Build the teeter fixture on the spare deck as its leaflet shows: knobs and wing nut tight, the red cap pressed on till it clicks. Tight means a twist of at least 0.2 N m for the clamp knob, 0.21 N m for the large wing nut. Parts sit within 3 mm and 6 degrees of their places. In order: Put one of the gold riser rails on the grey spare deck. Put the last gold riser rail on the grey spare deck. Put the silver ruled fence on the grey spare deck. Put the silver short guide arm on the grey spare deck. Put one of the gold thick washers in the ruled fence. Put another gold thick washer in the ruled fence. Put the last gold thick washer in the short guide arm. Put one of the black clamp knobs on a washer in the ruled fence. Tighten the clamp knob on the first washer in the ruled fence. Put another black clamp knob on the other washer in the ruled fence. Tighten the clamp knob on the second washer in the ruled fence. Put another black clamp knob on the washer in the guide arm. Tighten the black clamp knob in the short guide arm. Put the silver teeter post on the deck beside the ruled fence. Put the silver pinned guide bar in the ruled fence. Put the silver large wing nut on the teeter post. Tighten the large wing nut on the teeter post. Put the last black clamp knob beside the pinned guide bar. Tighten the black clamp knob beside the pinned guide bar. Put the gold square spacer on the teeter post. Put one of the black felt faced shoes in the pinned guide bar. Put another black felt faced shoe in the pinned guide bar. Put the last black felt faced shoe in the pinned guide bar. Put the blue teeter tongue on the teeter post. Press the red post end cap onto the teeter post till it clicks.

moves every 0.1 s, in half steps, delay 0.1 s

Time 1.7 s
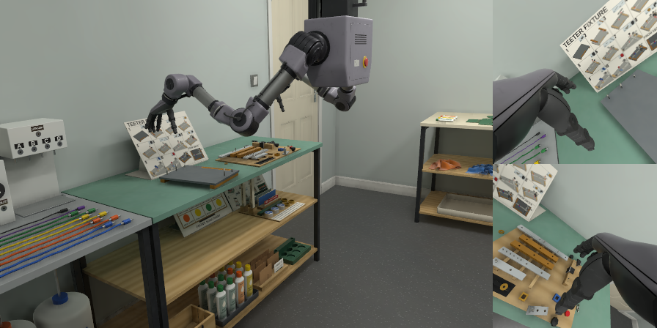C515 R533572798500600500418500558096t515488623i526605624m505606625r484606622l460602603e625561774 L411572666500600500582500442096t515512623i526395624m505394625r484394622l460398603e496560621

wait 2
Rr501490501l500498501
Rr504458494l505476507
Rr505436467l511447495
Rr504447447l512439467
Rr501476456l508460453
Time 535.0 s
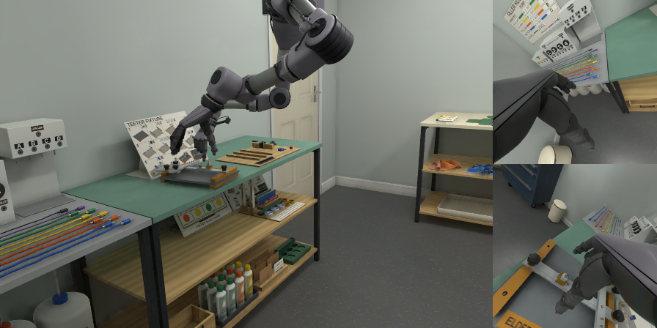C515 R452607688501600498460499408069t515489623i526603625m505543575r489540566l473538559e535545695 L459566543500600500600500491096t515512623i526395624m505394625r484394622l460398603e551493501

R536496597499502488500t500511501i499490500
R538498602497502488500t500511501i499491500
R538500602496502489500i499490500
R538500602498502490500t500504499i499489500
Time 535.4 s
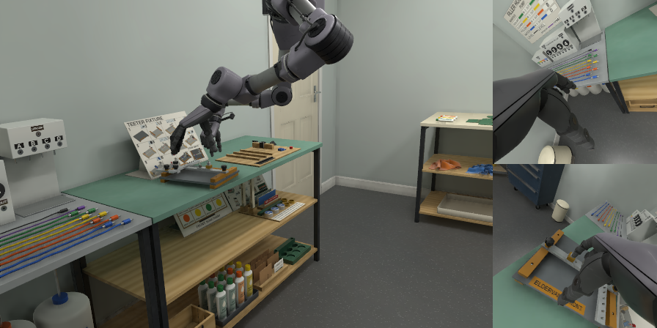C515 R460606707509600497459501409051t515501626i525591626m505543574r489540566l473538559e538543713 L459566544500600500600500491096t515512623i526395624m505394625r484394622l460398603e551493501

R539500600499502488500t500506499i499489500
R536500598499502488500t500508499i499489500
R532500592498500490500t500509500i500495500
R530500576498500490500t500509500i500495500
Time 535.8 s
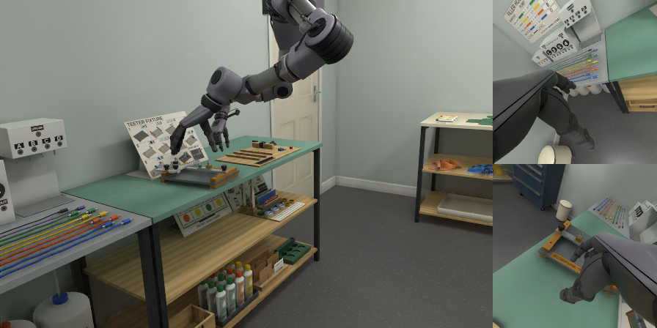C515 R468606729517598495458503409037t515508625i523577626m505543574r489540566l473538559e540535731 L459566544500600500600500491096t515512623i526395624m505394625r484394622l460398603e551493501

R524500561499500493500t500510500i500496500
R516500544500500496500t500499500i500498500
R507500523t500503499i499492498m500500499
Rt499500500i500499500m500500499
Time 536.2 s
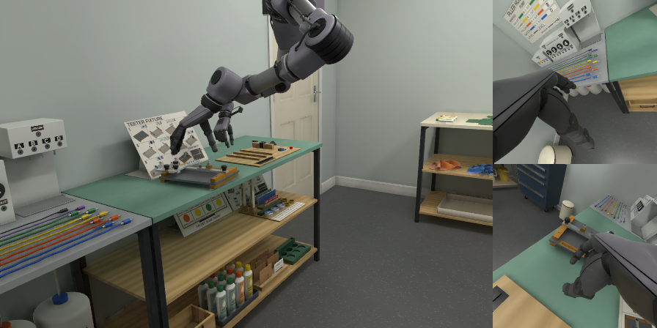C515 R473606743522597494458504409025t515518625i523572626m505543574r489540566l473538559e539530739 L459566544500600500600500491096t515512623i526395624m505394625r484394622l460398603e551493501

Rt500505500m500500501
R500500500t500503500i500501500m500500501
Ri500502500 B500499500
Rt500502500i500501500 B500494498
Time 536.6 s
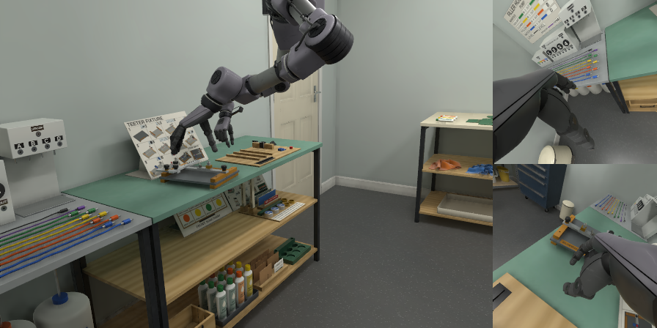C515 R474606743522597494458504409022t515519624i523570626m505543575r489540566l473538559e539530740 L459566544500600500600500491096t515512623i526395624m505394625r484394622l460398603e551493501

B500486495
B499476491
B499467488
B499458485
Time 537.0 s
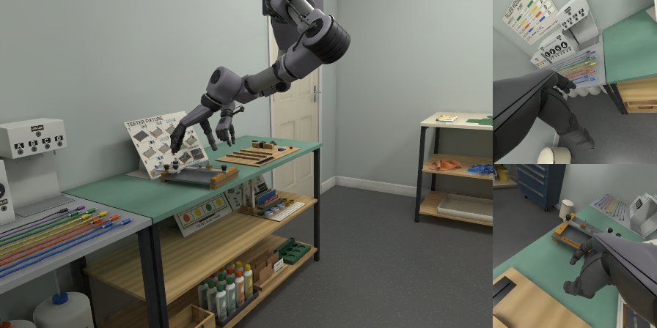C515 R476606749522597494457504410021t515521624i523571626m505543575r489540566l473538559e541530745 L458566550500600500599500490096t515512623i526395624m505394625r484394622l460398603e550493507

B499450482
B499444479
B498440478
B498436477
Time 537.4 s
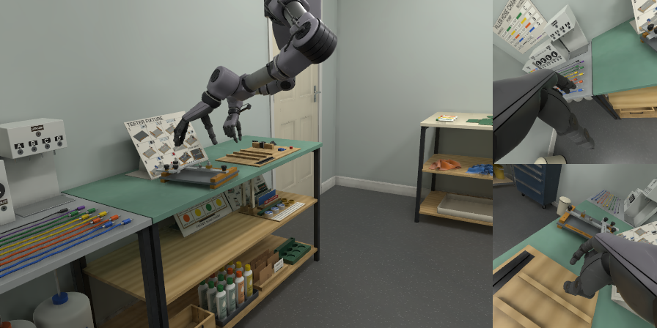C515 R485606774522597493452504412021t515521624i523571626m505543575r489540566l473538559e549530766 L457566575500600500599500485096t515512623i526395624m505394625r484394622l460398603e545493527

B498432475
B498431475
B498431475
B497432475
